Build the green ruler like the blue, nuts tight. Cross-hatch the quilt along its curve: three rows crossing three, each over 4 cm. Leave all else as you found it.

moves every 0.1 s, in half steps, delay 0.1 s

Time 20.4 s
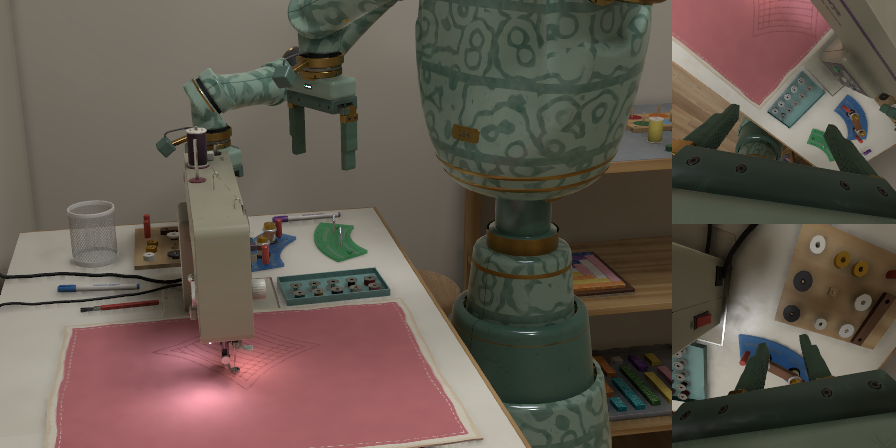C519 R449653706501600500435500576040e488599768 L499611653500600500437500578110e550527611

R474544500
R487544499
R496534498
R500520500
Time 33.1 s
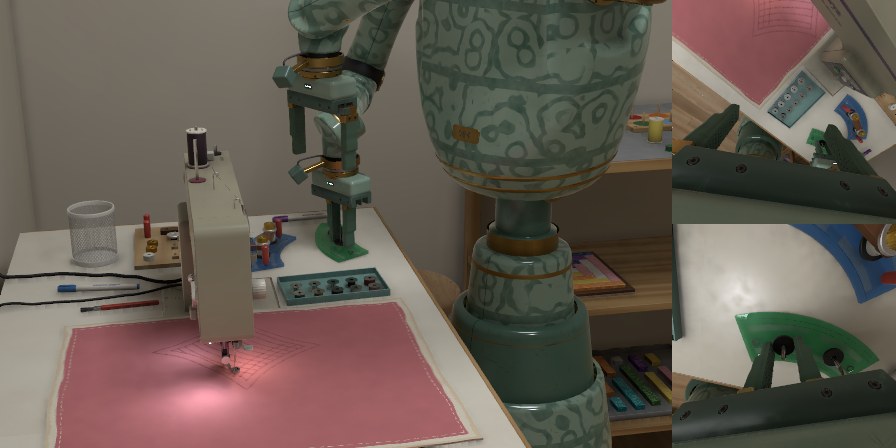C519 R505669716500600500435500576027e515606788 L499611653500600500437500578110e550527611

hold
hold
hold
R500498500
R500482500
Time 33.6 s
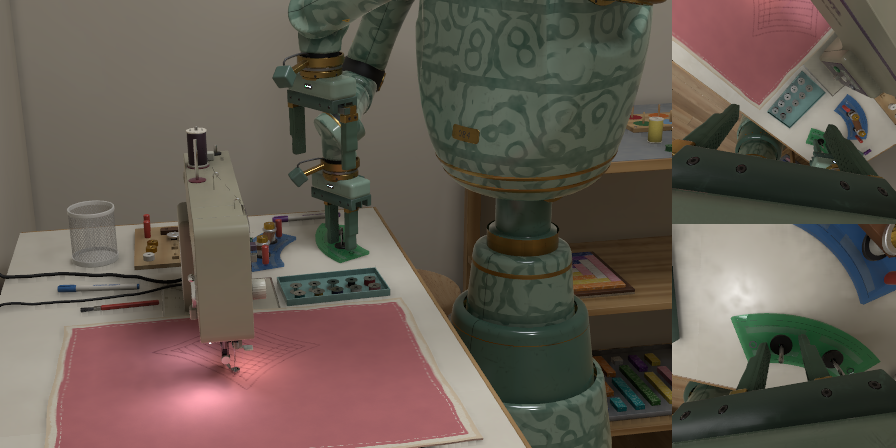C519 R505670716500600500435500576038e515606788 L499611653500600500437500578110e550527611

R498460499
R485440500
R465434500
R434454502
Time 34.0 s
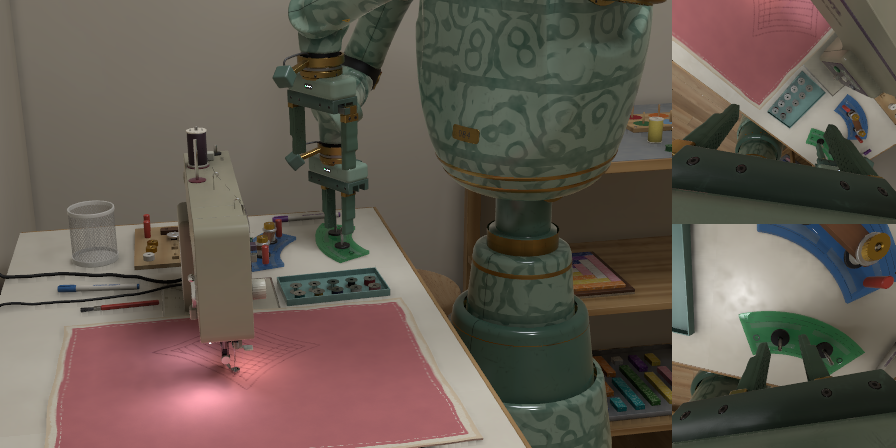C519 R503660716500600500435500576038e513605789 L499610653500600500437500578110e550527611

R410478503
R396490504
R396492504500502500495e463488484
R397496502
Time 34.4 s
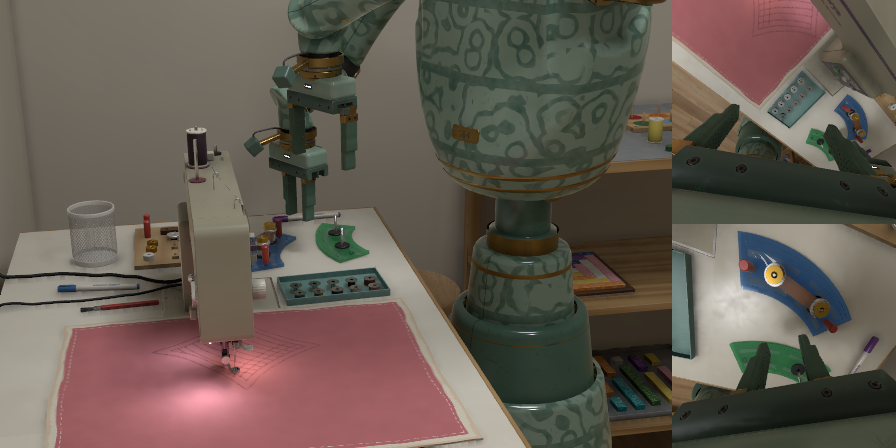C519 R483656717500600500435500576038e503601787 L499611653500600500437500578110e550527611

R397498502
R398500504
R398502504
R398504504
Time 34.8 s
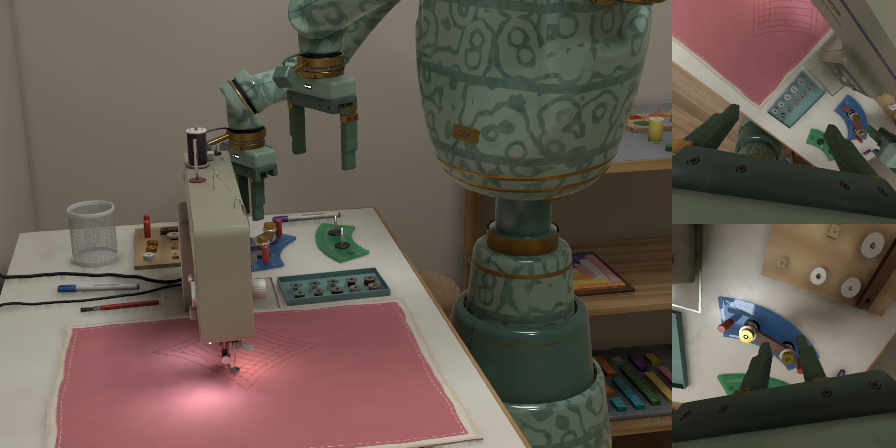C519 R462656718501600500435500576033e496599783 L499611653500600500437500578110e550527611

R403508502
R428520502
R452530501
R478526501
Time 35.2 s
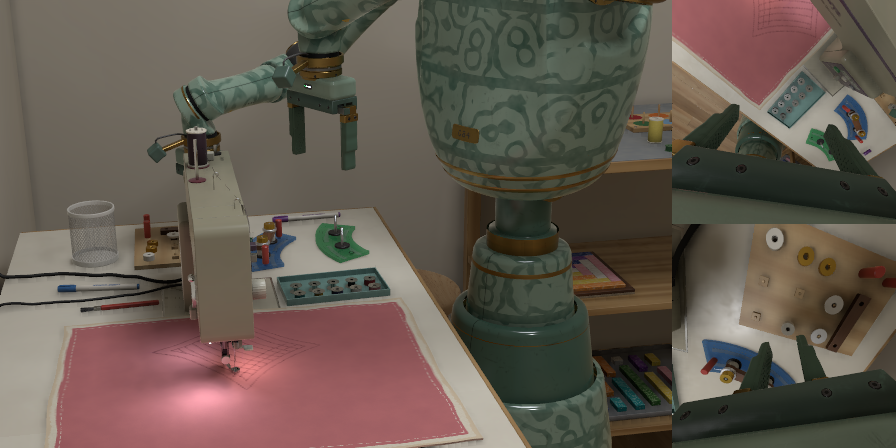C519 R443659718501600500435500576033e489598774 L499611653500600500437500578110e550527611

R496518500
R502510501
R502504501
hold
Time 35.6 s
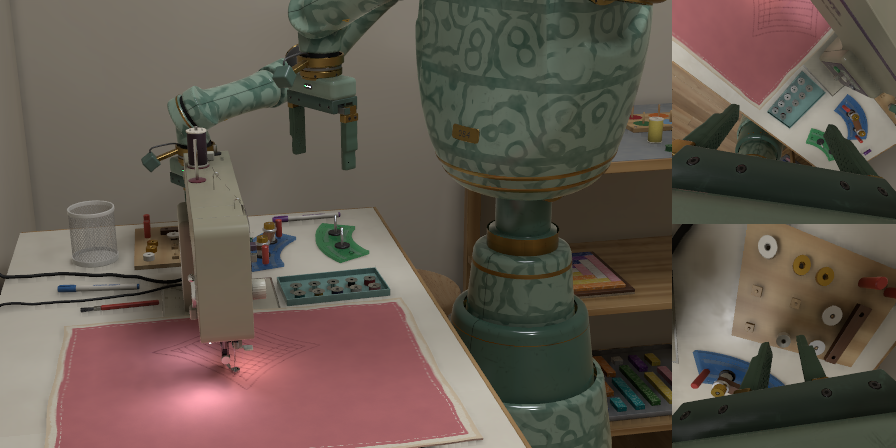C519 R441662718500600500435500576033e489599772 L499611653500600500437500578110e550527611

hold
hold
R502512501
R502522501
R503526499
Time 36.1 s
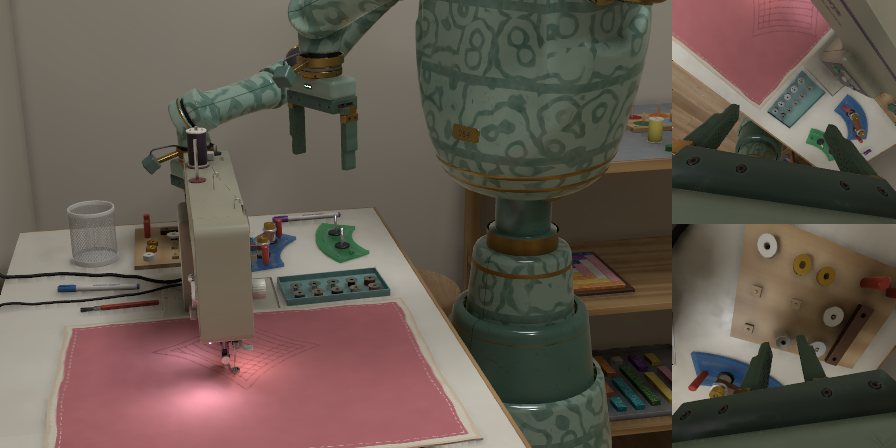C519 R441664718500600500435500576033e490599772 L499611653500600500437500578110e550527611

R503522499
R502512501
hold
hold
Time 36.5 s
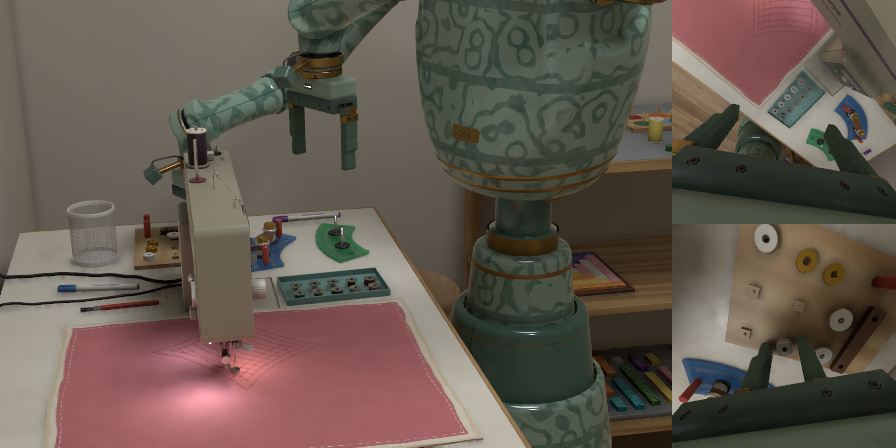C519 R442668718500600500435500576033e490601770 L499611653500600500437500578110e550527611

R500498500500500500483
hold
hold
hold
